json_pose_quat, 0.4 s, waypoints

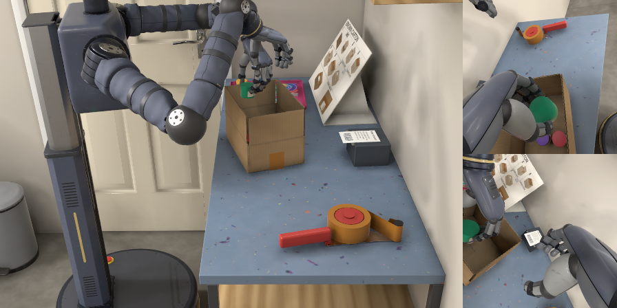R 501 -250 362, 8 4 -100, 87 49 9, 60, tips 15 9 125, 21 84 125, 4 84 125, -12 85 121, -27 87 109. L 470 -98 251, -26 2 -97, -48 87 15, 38, tips 15 -20 124, 22 -73 125, 3 -73 125, -13 -66 121, -28 -69 109. Base. Camera 209 -1649 889, 11 87 -49, 99 -15 -4
{"right": {"position": [0.501, -0.250, 0.362], "rotation": [0.022, 0.502, 0.864, 0.038], "gripper": 0.060, "thumb": [0.015, 0.009, 0.125], "index": [0.021, 0.084, 0.125], "middle": [0.004, 0.084, 0.125], "ring": [-0.012, 0.085, 0.121], "little": [-0.027, 0.087, 0.109]}, "left": {"position": [0.470, -0.098, 0.251], "rotation": [0.122, 0.254, -0.958, -0.044], "gripper": 0.038, "thumb": [0.015, -0.020, 0.124], "index": [0.022, -0.073, 0.125], "middle": [0.003, -0.073, 0.125], "ring": [-0.013, -0.066, 0.121], "little": [-0.028, -0.069, 0.109]}, "base": [0.000, 0.000, 0.000]}

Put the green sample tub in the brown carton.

{"right": {"position": [0.501, -0.249, 0.362], "middle": [0.004, 0.084, 0.126], "ring": [-0.012, 0.084, 0.121]}, "left": {"position": [0.469, -0.099, 0.107], "rotation": [0.120, 0.229, -0.965, -0.043], "gripper": 0.024, "thumb": [0.016, -0.040, 0.119], "index": [0.021, -0.060, 0.122], "middle": [0.004, -0.065, 0.123], "little": [-0.027, -0.069, 0.109]}}
